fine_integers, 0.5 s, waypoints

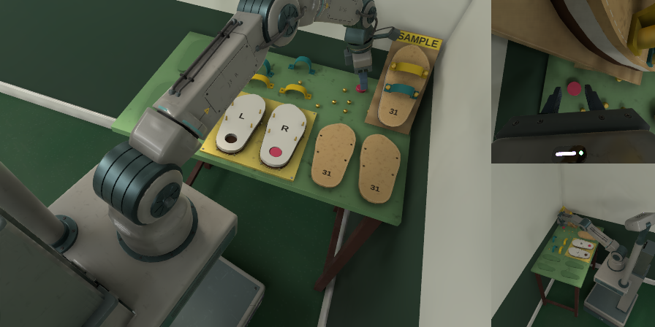R 779 -181 39, 17 -32 -93, -89 -46 -1, 45. Base. Camera -94 -294 700, 50 29 -82, 55 -84 3
77878,-18134,3877,24918,-15201,4702,4532,0,0,0

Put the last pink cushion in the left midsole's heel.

78089,-19035,1796,24926,-15181,4701,4532,3,0,1
